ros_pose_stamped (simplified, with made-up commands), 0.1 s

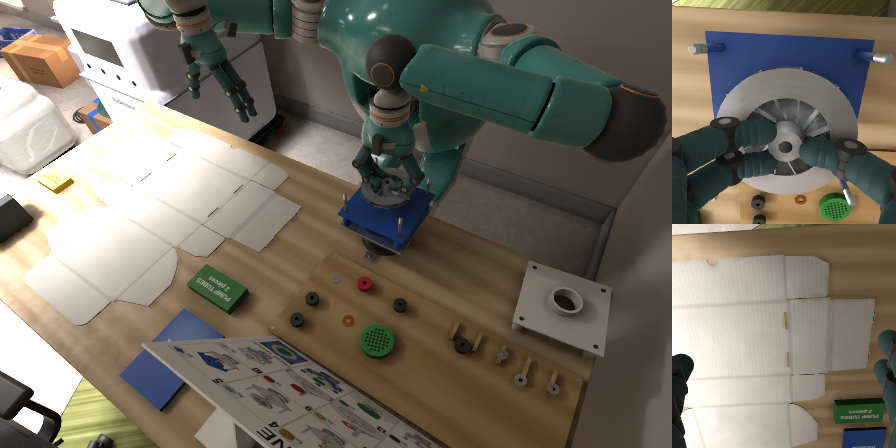R 439 -220 957, 0 0 -100, 0 100 0, 126, tips 0 -75 146, 12 74 147, -12 74 147. L 415 148 884, 0 0 -100, 0 100 0, 14, tips 0 18 130, 12 -13 131, -12 -12 131. Base. Camera 882 392 1406, -51 -40 -77, -55 83 -7
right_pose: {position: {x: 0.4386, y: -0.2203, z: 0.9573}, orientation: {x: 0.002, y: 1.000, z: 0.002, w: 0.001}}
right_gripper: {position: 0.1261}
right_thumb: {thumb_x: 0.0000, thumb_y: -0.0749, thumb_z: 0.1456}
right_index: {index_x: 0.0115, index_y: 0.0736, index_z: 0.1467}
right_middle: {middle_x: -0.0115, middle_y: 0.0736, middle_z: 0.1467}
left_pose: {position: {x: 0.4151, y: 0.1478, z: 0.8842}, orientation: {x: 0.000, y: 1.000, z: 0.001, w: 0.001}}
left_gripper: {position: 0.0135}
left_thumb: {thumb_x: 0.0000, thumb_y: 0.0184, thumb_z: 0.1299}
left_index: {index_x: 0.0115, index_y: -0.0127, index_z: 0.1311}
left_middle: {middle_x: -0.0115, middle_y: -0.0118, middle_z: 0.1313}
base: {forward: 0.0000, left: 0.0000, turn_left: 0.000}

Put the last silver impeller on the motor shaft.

left_pose: {position: {x: 0.4152, y: 0.1478, z: 0.8824}, orientation: {x: 0.000, y: 1.000, z: 0.001, w: 0.001}}
left_gripper: {position: 0.0000}
left_thumb: {thumb_x: 0.0000, thumb_y: 0.0141, thumb_z: 0.1280}
left_index: {index_x: 0.0115, index_y: -0.0078, index_z: 0.1282}
left_middle: {middle_x: -0.0115, middle_y: -0.0068, middle_z: 0.1283}
base: {forward: 0.0002, left: 0.0001, turn_left: 0.000}
